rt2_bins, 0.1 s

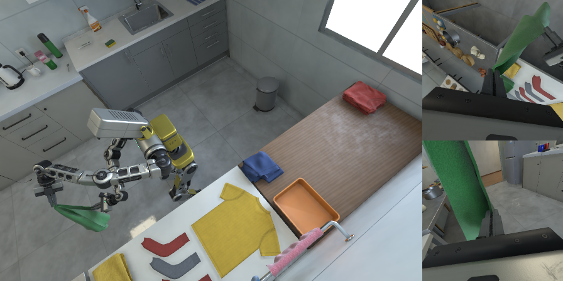R 572 64 120, 93 -31 -18, -31 -95 0, 3. L 620 75 384, 45 50 -74, -88 8 -48, 3. Base. Camera -34 820 1345, -18 -48 -86, -82 56 -14

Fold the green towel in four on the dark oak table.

0 127 126 130 133 127 139 246 127 129 129 126 128 127 250 128 128 128
